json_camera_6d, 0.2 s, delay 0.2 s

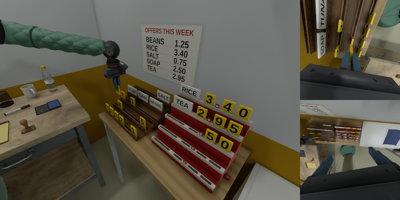R 202 -392 233, 3 85 53, 86 25 -45, 110. L -191 -76 787, 3 85 53, -75 37 -55, 7. Camera 474, -3 -85 -53
{"right": {"position": [0.202, -0.392, 0.233], "rotation": [0.514, -0.463, 0.722, 0.858, 0.249, -0.450], "gripper": 0.110}, "left": {"position": [-0.191, -0.076, 0.787], "rotation": [0.665, 0.378, -0.644, -0.746, 0.371, -0.553], "gripper": 0.007}}

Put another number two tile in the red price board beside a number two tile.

{"right": {"position": [0.204, -0.391, 0.234], "rotation": [0.513, -0.463, 0.723, 0.858, 0.250, -0.448], "gripper": 0.110}, "left": {"position": [-0.113, -0.054, 0.728], "rotation": [0.664, 0.379, -0.644, -0.747, 0.369, -0.553], "gripper": 0.000}}
